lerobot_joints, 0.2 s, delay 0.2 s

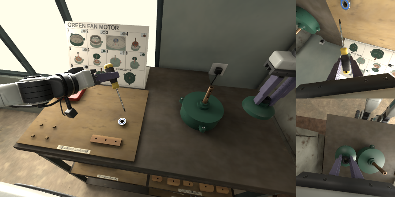R joints 108 47 -110 84 -77 85 -149, 525 -301 176, 0 0 -100, -6 100 0, 30. L joints 65 79 -85 127 -164 28 -77, 541 247 172, 83 -34 -44, 7 85 -52, 33. Torso joints 367. Base. Head 12 49. Camera 147 16 533, 64 14 -75, 21 -98 0
{"right_j1.pos": 108.4, "right_j2.pos": 46.5, "right_j3.pos": -110.2, "right_j4.pos": 83.6, "right_j5.pos": -76.7, "right_j6.pos": 85.1, "right_j7.pos": -149.0, "right_grip.pos": 23, "left_j1.pos": 65.1, "left_j2.pos": 79.1, "left_j3.pos": -85.4, "left_j4.pos": 126.6, "left_j5.pos": -164.0, "left_j6.pos": 28.4, "left_j7.pos": -76.9, "left_grip.pos": 26, "t1.pos": 366.6, "forward.pos": 0.0, "left.pos": 0.0, "turn_left.pos": 0.0, "pan.pos": 12.0, "tilt.pos": 48.8}

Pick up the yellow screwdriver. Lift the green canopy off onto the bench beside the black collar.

{"right_j1.pos": 106.0, "right_j2.pos": 48.1, "right_j3.pos": -111.4, "right_j4.pos": 84.1, "right_j5.pos": -78.4, "right_j6.pos": 82.1, "right_j7.pos": -150.2, "right_grip.pos": 16, "left_j1.pos": 35.9, "left_j2.pos": 74.1, "left_j3.pos": -55.0, "left_j4.pos": 126.8, "left_j5.pos": -163.9, "left_j6.pos": 27.6, "left_j7.pos": -89.8, "left_grip.pos": 18, "t1.pos": 367.2, "forward.pos": 0.0, "left.pos": 0.0, "turn_left.pos": 0.0, "pan.pos": 12.0, "tilt.pos": 48.8}
